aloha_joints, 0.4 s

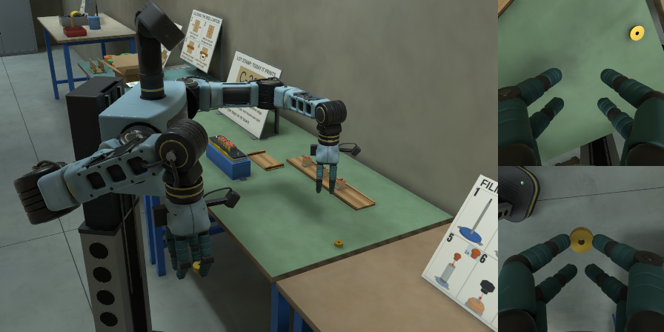R joints 68 109 -42 97 101 -115 53, 286 -559 306, 0 0 -100, 51 -86 0, 21, tips 19 -18 131, 19 19 131, -19 12 130, -19 -12 130. L joints 86 27 -83 84 86 -96 146, 520 101 142, 0 0 -100, -1 -100 0, 39, tips 19 28 131, 19 -27 131, -19 -28 131, -19 28 131. Torso joints 710. Base. Camera 487 -1248 826, -13 90 -42, 99 14 0
[1.510, 0.478, -1.440, 1.464, 1.504, -1.668, 2.543, 0.35, 0.019, 0.028, 0.131, 0.019, -0.027, 0.131, -0.019, -0.028, 0.131, -0.019, 0.028, 0.131, 1.180, 1.896, -0.736, 1.700, 1.768, -2.004, 0.932, 0.18, 0.019, -0.018, 0.131, 0.019, 0.019, 0.131, -0.019, 0.012, 0.130, -0.019, -0.012, 0.130, 0.710, 0.000, 0.000, 0.000]

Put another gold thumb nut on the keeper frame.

[1.510, 0.476, -1.441, 1.461, 1.503, -1.668, 2.542, 0.36, 0.019, 0.028, 0.131, 0.019, -0.028, 0.131, -0.019, -0.028, 0.131, -0.019, 0.027, 0.131, 1.179, 1.894, -0.736, 1.698, 1.767, -2.004, 0.932, 0.04, 0.019, -0.009, 0.128, 0.019, 0.004, 0.126, -0.019, 0.004, 0.126, -0.019, -0.004, 0.126, 0.710, 0.003, 0.002, -0.033]
